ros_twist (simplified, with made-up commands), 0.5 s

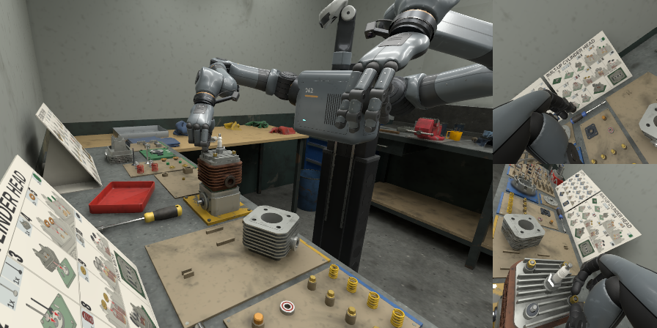R 573 -82 177, -2 -1 -100, 74 67 -2, 4, tips 16 31 107, 25 60 109, 6 45 63, -14 43 56. L 539 371 326, 0 0 -100, -100 0 0, 96, tips 17 13 122, 29 -106 123, 6 -107 125, -18 -107 121. Base. Camera 976 585 379, -62 -73 -29, -77 64 4

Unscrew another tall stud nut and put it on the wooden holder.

right_twist: {linear: {x: -0.007, y: -0.002, z: 0.001}, angular: {x: -0.01, y: -0.02, z: -1.78}}
right_gripper: {position: 0.006}
right_thumb: {thumb_x: 0.002, thumb_y: 0.001, thumb_z: 0.002}
right_index: {index_x: 0.001, index_y: 0.002, index_z: 0.000}
right_middle: {middle_x: 0.000, middle_y: -0.005, middle_z: 0.016}
right_ring: {ring_x: 0.000, ring_y: -0.001, ring_z: 0.014}
left_twist: {linear: {x: 0.000, y: 0.000, z: 0.000}, angular: {x: 0.00, y: 0.00, z: 0.00}}
left_gripper: {position: 0.096}
left_thumb: {thumb_x: 0.000, thumb_y: 0.000, thumb_z: 0.000}
left_index: {index_x: 0.000, index_y: 0.000, index_z: 0.000}
left_middle: {middle_x: 0.000, middle_y: 0.000, middle_z: 0.000}
left_ring: {ring_x: 0.000, ring_y: 0.000, ring_z: 0.000}
cmd_vel: {linear: {x: 0.000, y: 0.000}, angular: {z: 0.000}}
